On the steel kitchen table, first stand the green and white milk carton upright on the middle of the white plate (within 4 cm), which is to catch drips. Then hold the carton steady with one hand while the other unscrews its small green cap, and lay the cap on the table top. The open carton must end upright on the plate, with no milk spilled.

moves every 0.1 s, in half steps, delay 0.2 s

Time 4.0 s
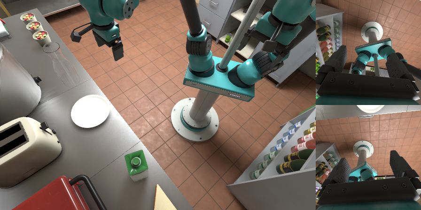C559 R459615379500600500428500569094 L581589353499600500427500568094

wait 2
L496504496
L489508491498500504500
L481514485496500506500
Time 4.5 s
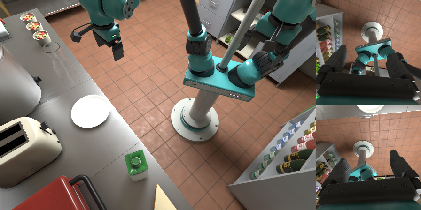C559 R459615379500600500428500569094 L581589353499600500427500568094

L477520478496500506500
L470526472493500508500
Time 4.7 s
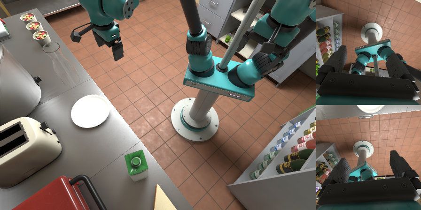C559 R459615379500600500428500569094 L579590351497600498427499568094

L462530465491500509500
L457536459489502511500
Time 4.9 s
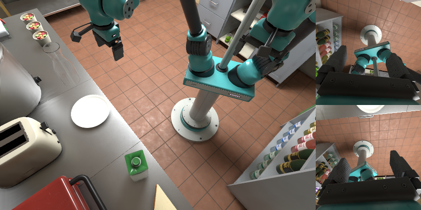C559 R459615379500600500428500569094 L576593348495600496427499568094

L451540455489502513500
L447544450487502515500
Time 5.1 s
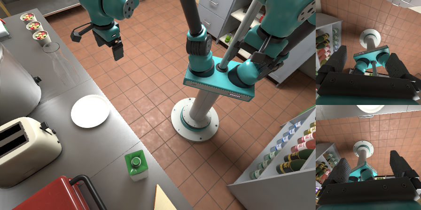C559 R459615379500600500428500569094 L571597343491599492428498569094

L446548446487502517500
L444552442485504519500
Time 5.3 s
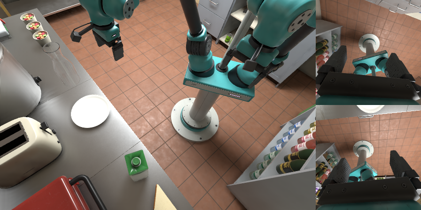C559 R459615379500600500428500569094 L565602338485598488428498569094

L438556438483504519500
L436558436483506519500
